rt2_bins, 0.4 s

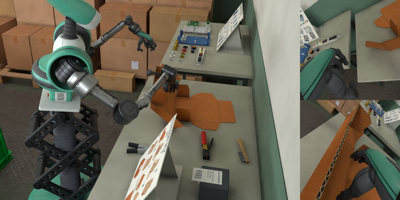R 528 13 95, -1 2 -100, 34 94 2, 96, tips 15 -12 123, 21 106 124, 4 106 126, -13 107 122, -28 105 102. L 476 411 192, 0 -11 -99, -100 1 0, 27, tips 16 -18 108, 16 -76 108, 6 -43 74, -10 -40 66, -21 -39 59. Base. Camera 158 -1586 993, 15 86 -49, 99 -16 2

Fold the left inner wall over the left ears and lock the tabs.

0 122 130 96 128 128 128 0 128 128 128 128 128 128 128 128 128 128 128 128 128 128 128 128 128 128 128 128 128 175 128 128 128 128 128 128 128 128 128 128 128 128 128 128 128 128 128 128
